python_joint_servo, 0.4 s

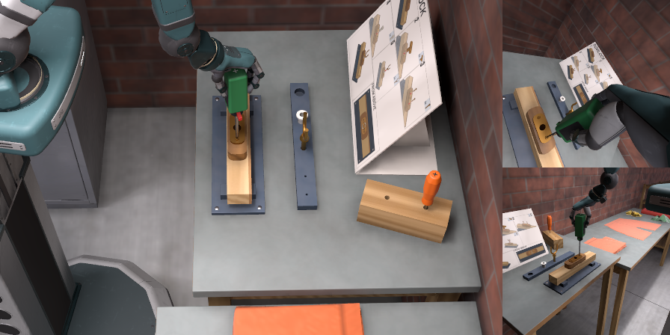R joints -30 39 136 -32 -7, 425 221 272, 5 -6 -100, 82 57 1, 35, tips 19 20 124, 22 72 125, 5 69 126. Torso joints 966. Camera 624 -888 1603, -9 56 -82, 99 15 0
arm.servo_j([-0.518, 0.680, 2.366, -0.559, -0.119])
arm.gripper.move(0.035)
arm.move_thumb(0.019, 0.020, 0.124)
arm.move_index(0.022, 0.072, 0.125)
arm.move_middle(0.005, 0.069, 0.126)
torso.move(0.966)

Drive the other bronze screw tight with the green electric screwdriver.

arm.servo_j([-0.518, 0.691, 2.367, -0.573, -0.117])
arm.gripper.move(0.021)
arm.move_thumb(0.021, 0.059, 0.110)
arm.move_index(0.021, 0.053, 0.120)
arm.move_middle(0.005, 0.050, 0.117)
